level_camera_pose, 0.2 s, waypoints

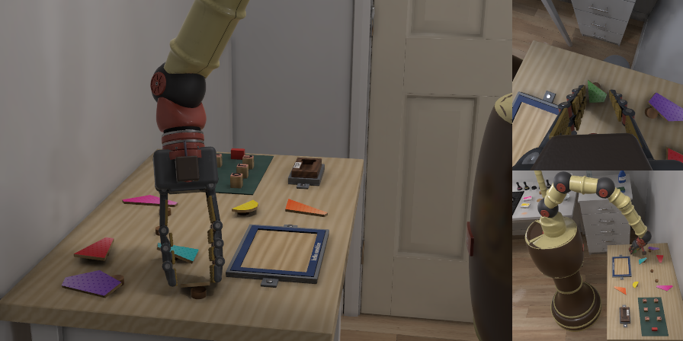R -95 504 1033, 9 90 -44, -98 1 -18, 50. Base. Camera 533, 0 32 95, 100 1 0
R476626508509590456402501482050 B500500500

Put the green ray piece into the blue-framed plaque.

R476626508508590456402500482050
